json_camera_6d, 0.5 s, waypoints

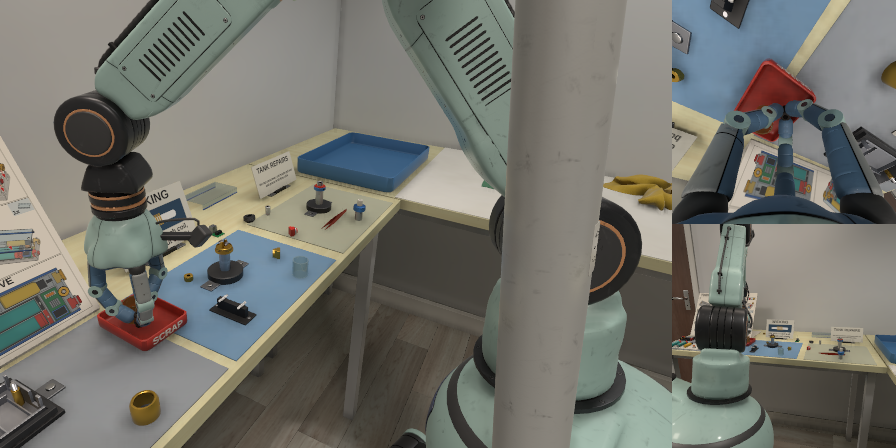R -267 118 562, -6 90 44, -38 38 -84, 7, tips 0 -9 147, 12 4 147, -9 8 146. Base. Camera 407, 6 -90 -44
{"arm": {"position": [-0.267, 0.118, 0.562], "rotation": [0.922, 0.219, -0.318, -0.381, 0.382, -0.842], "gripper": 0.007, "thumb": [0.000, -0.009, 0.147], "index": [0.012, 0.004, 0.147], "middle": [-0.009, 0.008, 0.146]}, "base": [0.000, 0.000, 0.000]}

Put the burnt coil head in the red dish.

{"arm": {"position": [-0.268, 0.131, 0.569], "rotation": [0.918, 0.227, -0.324, -0.390, 0.374, -0.841], "gripper": 0.000, "thumb": [0.000, 0.002, 0.141], "index": [-0.006, -0.004, 0.136], "middle": [0.003, -0.002, 0.137]}, "base": [0.000, 0.000, 0.000]}
